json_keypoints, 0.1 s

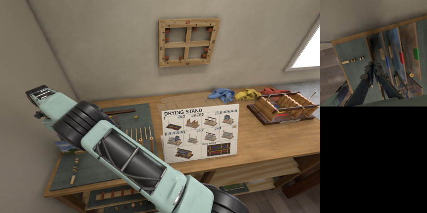R 487 511 145, 0 0 -100, 100 3 0, 3. Base. Camera 3 123 746, 74 -11 -67, -15 -99 0
{"arm": {"points": [486.5, 511.2, 265.4, 475.0, 511.0, 145.4, 498.1, 511.6, 145.4]}, "base": [0.0, 0.0, 0.000]}

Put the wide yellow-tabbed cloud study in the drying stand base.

{"arm": {"points": [486.4, 511.1, 267.5, 476.6, 511.1, 147.5, 496.6, 511.6, 147.5]}, "base": [0.0, -0.1, 0.000]}
